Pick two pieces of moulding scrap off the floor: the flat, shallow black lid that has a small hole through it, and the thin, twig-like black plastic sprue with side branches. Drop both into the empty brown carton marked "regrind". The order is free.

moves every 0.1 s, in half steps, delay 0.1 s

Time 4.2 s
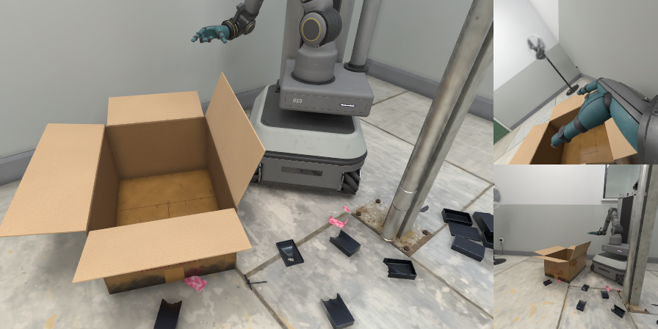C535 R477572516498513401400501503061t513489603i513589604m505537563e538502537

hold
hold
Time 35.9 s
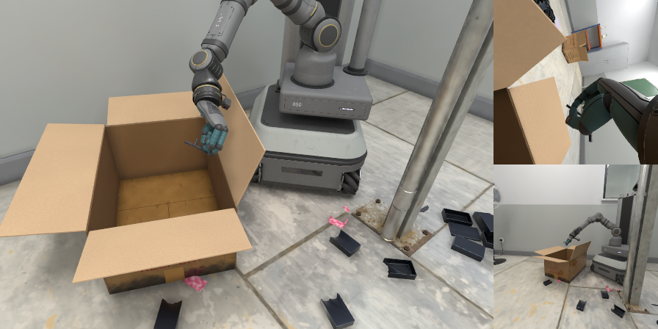C535 R486599395471584453556475421000t515531590i516543592m505538554e516523493

R439602591526484514500e474538498
R443606589527484512500e472542498
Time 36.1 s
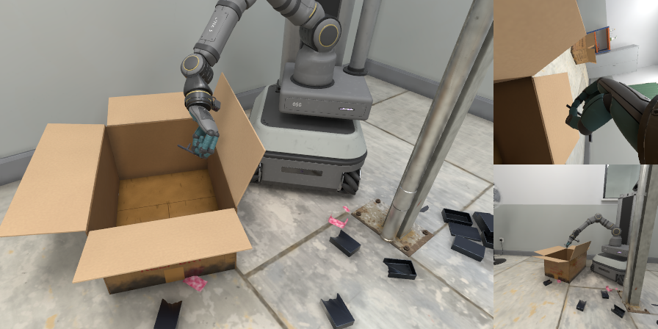C535 R479608404470586459561484422000t515531590i516543592m505538554e513526493

R448608588527484512500e472546498
R452610586528486514500e475548495
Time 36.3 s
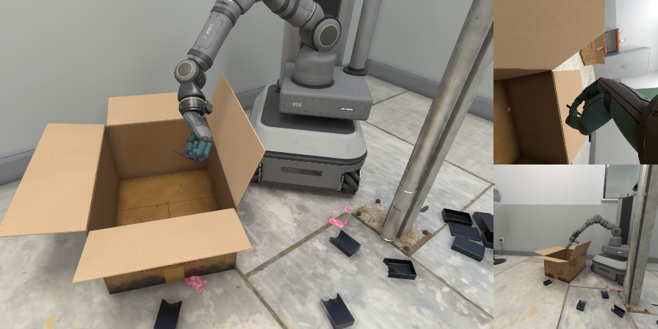C535 R476615409469587462564490424000t515531590i516543592m505538554e512528493

R454612585528486514500
R458614583528486516500
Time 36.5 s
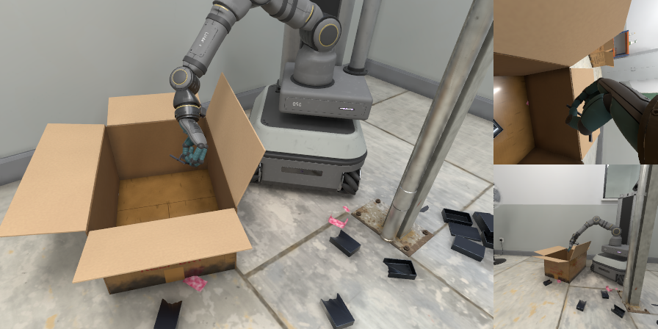C535 R471625418467589468568499426000t515531590i516543592m505538554e509533492

R459616581526486516500t500504498i501496497
R464610574526488516500
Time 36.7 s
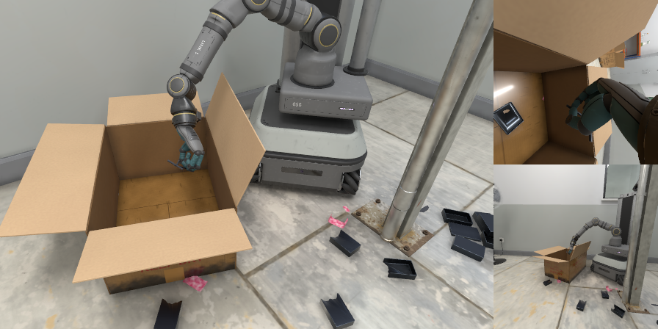C535 R468632422465589472570505428000t515531590i516543592m505538554e508536492

R469602566524488517500
R474588555520490515500
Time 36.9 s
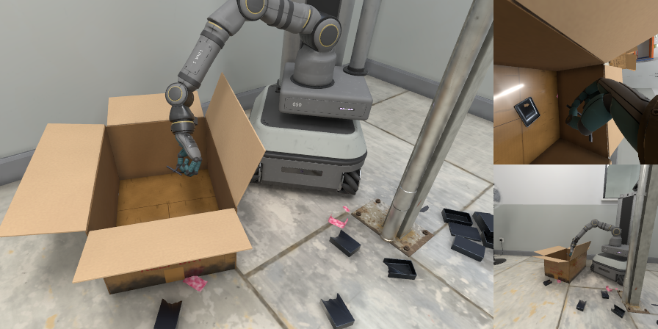C535 R465641429462590477572512432000t515531590i516542592m505538554e506540491

R480574546516492514500
R485556534511494510500
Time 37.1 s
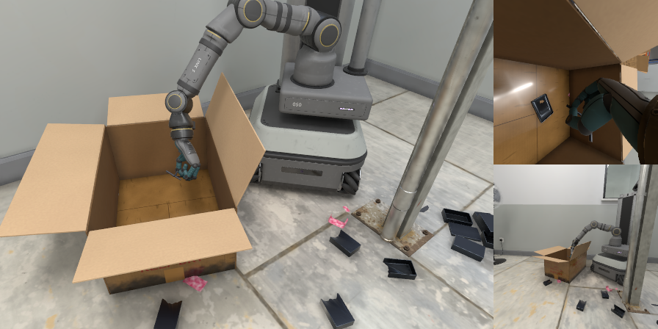C535 R463648433459589481573519435000t515531590i516542592m505538554e506544490

R489540523509496507500
R492524515
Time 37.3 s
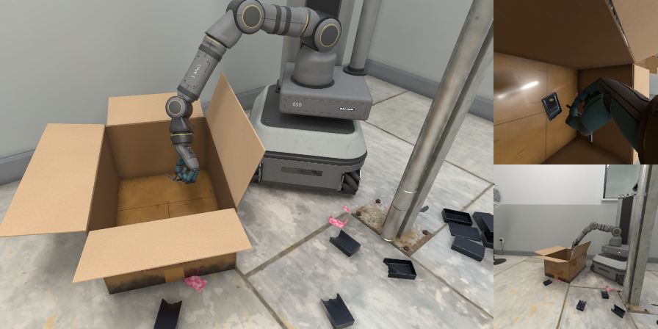C535 R461653436457589483574524437000t515531590i516542592m505538554e505547489

R497512508
hold
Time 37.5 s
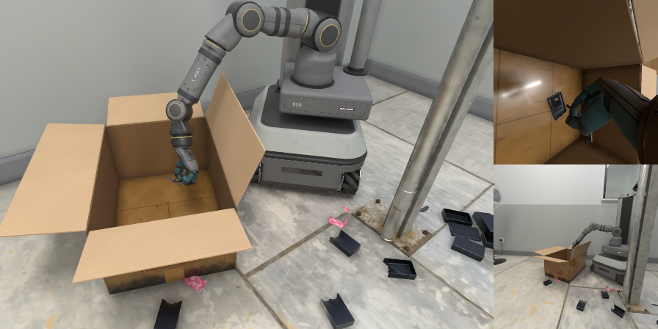C535 R461655438456588484574526438000t515531590i516542592m505538554e505549489

R500500500500500502500
hold
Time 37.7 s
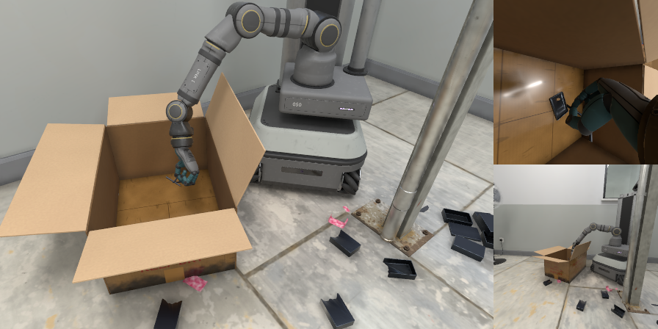C535 R460656438455588485574527438000t515531590i516542592m505538554e505549489

hold
hold
